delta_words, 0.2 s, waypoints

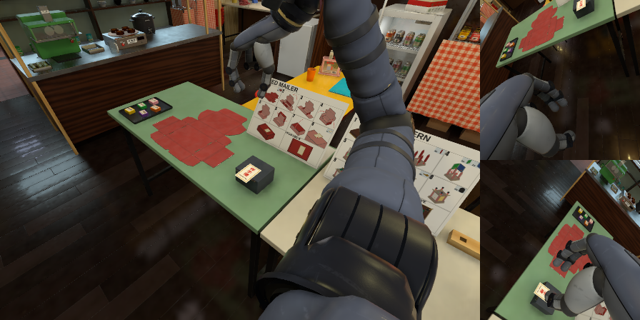R 20 200 447, 0 100 0, -81 0 58, 37, tips 15 20 124, 24 73 125, 6 73 125, -10 40 66, -22 39 60. L -393 391 34, 0 100 1, -26 1 -97, 38, tips 15 -20 124, 24 -73 126, 6 -73 125, -10 -40 66, -22 -39 60. Base. Head -55 41. Camera 713, 0 66 75, 100 0 0

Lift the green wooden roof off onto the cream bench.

R right 2 ccw 1 close 1t500500500i500499500m500500500r500500501l500500500 L right 0 tipaway 0 close 1t500500500i500501500m500500500r500500500l500500500 B500500510
